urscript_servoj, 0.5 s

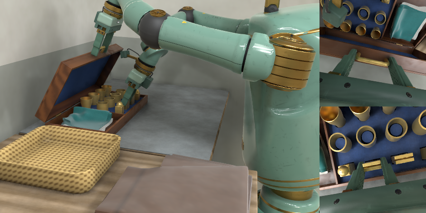R joints 115 31 -109 113 -140 88 -113, 556 -117 51, 43 -4 -90, -8 -100 0, 34. L joints 112 -9 -69 53 108 -122 -84, 636 -71 223, 35 -3 -94, 7 100 -1, 67. Torso joints 199. Base. Camera 257 1075 411, 14 -94 -29, -98 -17 5
servoj([2.0086, 0.5397, -1.9001, 1.9785, -2.4382, 1.5313, -1.9717]) # right
rq_move(177) # right
servoj([1.9522, -0.1646, -1.1981, 0.9260, 1.8832, -2.1265, -1.4617]) # left
rq_move(99) # left
set_torso([0.199])
set_base([0.000, 0.000, 0.0000])

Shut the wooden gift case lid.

servoj([1.9907, 0.5386, -1.9087, 1.9751, -2.4532, 1.5195, -1.9611]) # right
rq_move(191) # right
servoj([1.9508, -0.1649, -1.1982, 0.9250, 1.8805, -2.1241, -1.4642]) # left
rq_move(113) # left
set_base([0.000, 0.000, 0.0004])
